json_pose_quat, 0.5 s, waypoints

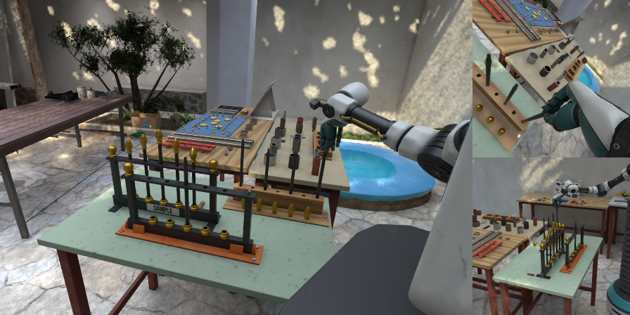R 477 -629 269, 0 0 -100, 72 -69 0, 2, tips 15 36 124, 22 53 126, 4 54 125, -12 47 122, -27 49 110. Base. Camera 58 233 585, 66 -66 -38, -70 -72 4
{"arm": {"position": [0.477, -0.629, 0.269], "rotation": [0.000, 0.920, 0.393, -0.003], "gripper": 0.002, "thumb": [0.015, 0.036, 0.124], "index": [0.022, 0.053, 0.126], "middle": [0.004, 0.054, 0.125], "ring": [-0.012, 0.047, 0.122], "little": [-0.027, 0.049, 0.110]}, "base": [0.000, 0.000, 0.000]}

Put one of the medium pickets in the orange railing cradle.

{"arm": {"position": [0.486, -0.608, 0.337], "rotation": [0.003, 0.911, 0.413, 0.001], "gripper": 0.000, "thumb": [0.017, 0.049, 0.120], "index": [0.021, 0.044, 0.123], "middle": [0.005, 0.049, 0.123]}}
